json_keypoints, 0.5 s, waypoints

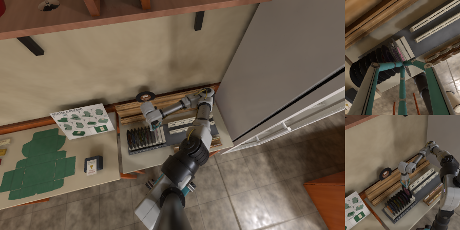R 370 -252 244, -5 -1 -100, -99 10 4, 0, tips 0 -4 198, 5 5 199, -5 2 198. Base. Head -49 64. Camera 15 -56 1270, 29 -32 -90, -75 -66 0
{"arm": {"points": [375.3, -251.0, 364.1, 379.7, -253.1, 243.8, 359.9, -251.2, 244.7], "thumb": [0.0, -3.7, 198.4], "index": [5.5, 4.6, 199.5], "middle": [-4.5, 2.4, 198.4]}, "base": [0.0, 0.0, 0.000], "head": [-0.850, 1.121]}

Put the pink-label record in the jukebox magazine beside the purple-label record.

{"arm": {"points": [375.3, -251.4, 360.6, 392.4, -254.6, 239.8, 347.6, -250.3, 241.7], "thumb": [0.0, 13.6, 190.7], "index": [-19.2, -10.8, 186.5], "middle": [18.5, -10.1, 186.4]}, "base": [0.1, 0.1, 0.000], "head": [-0.848, 1.121]}
